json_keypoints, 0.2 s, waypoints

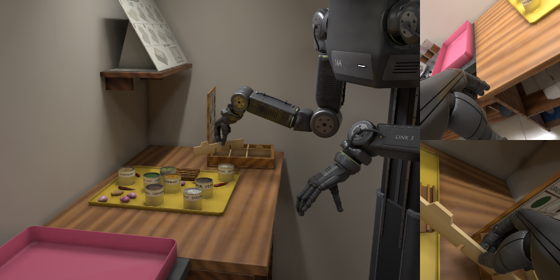R 340 -481 116, 1 0 -100, 40 -92 0, 0, tips 13 33 104, 20 45 105, 6 45 106, -8 34 50, -17 31 48. L 268 150 102, 0 0 -100, -98 18 0, 81, tips 13 10 103, 18 -89 104, 3 -90 105, -11 -90 102, -24 -88 86. Base. Camera 770 1064 521, -23 -94 -24, -97 24 0
{"right": {"points": [339.4, -481.2, 236.3, 336.3, -471.4, 116.3, 344.3, -489.8, 116.3], "thumb": [12.5, 32.9, 104.4], "index": [20.2, 45.3, 105.4], "middle": [5.6, 45.2, 105.6], "ring": [-7.9, 33.5, 49.7], "little": [-16.7, 31.0, 48.3]}, "left": {"points": [267.7, 149.8, 221.7, 218.4, 159.1, 101.6, 317.4, 141.4, 101.7], "thumb": [12.6, 10.3, 103.3], "index": [17.7, -89.0, 104.3], "middle": [3.3, -89.5, 105.3], "ring": [-10.6, -90.1, 102.1], "little": [-23.7, -87.9, 85.7]}, "base": [0.0, 0.0, 0.000]}

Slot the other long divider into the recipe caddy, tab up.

{"right": {"points": [313.0, -488.9, 238.6, 307.8, -480.2, 118.6, 319.7, -496.3, 118.6], "thumb": [14.5, 50.3, 97.2], "index": [17.8, 35.8, 101.5], "middle": [4.5, 35.4, 100.6], "ring": [-8.0, 33.6, 49.9], "little": [-16.1, 31.1, 48.6]}, "left": {"points": [267.5, 149.7, 221.7, 218.3, 159.1, 101.7, 317.3, 141.5, 101.8]}, "base": [-0.1, -0.1, 0.000]}
